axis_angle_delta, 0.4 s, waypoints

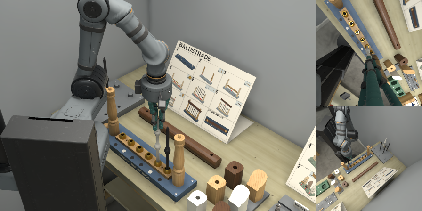R 223 -249 1101, 0 0 -100, 87 -50 0, 11. Base. Camera -885 -385 2083, 78 9 -63, 11 -99 -1

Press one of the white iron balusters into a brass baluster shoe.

position: -0.1 0.0 -2.1; rotation: 0.89 -0.45 0.01 0.1; gripper: 0.0
base: 0.0 0.0 0.0
